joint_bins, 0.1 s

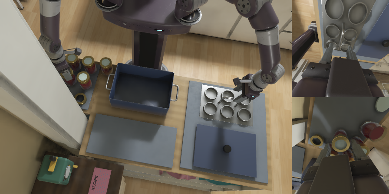R joints 22 23 33 97 0 27 30, 402 -328 113, 0 0 -100, -79 -61 0, 69. L joints 46 32 30 74 9 51 39, 377 475 138, 0 -17 -99, 100 0 -1, 46. Torso joints 833. Base. Camera 869 96 1080, -39 -3 -92, -18 98 4

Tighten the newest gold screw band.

129 129 128 127 130 129 80 187 128 128 128 128 128 128 128 124 128 128 128 128
